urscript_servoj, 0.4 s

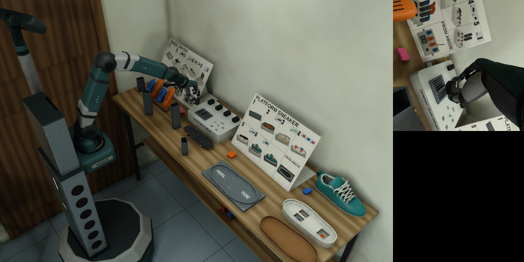R joints 8 20 104 14 -34, 650 -91 170, 12 -36 -93, 95 32 -1, 18, tips 15 23 124, 16 69 125, 7 44 63. Torso joints 529. Base. Camera -359 -1395 1370, 46 60 -66, 78 -63 -2
servoj([0.1417, 0.3571, 1.8096, 0.2412, -0.5994])
rq_move(207)
set_thumb([0.015, 0.023, 0.124])
set_index([0.016, 0.069, 0.125])
set_middle([0.007, 0.044, 0.063])
set_torso([0.529])
set_base([0.000, 0.000, 0.0000])

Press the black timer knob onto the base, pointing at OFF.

servoj([0.3089, 0.5204, 1.6384, 0.2392, -0.6076])
rq_move(247)
set_thumb([0.016, 0.038, 0.121])
set_index([0.017, 0.054, 0.121])
set_middle([0.007, 0.045, 0.062])
set_base([0.000, 0.000, -0.0002])
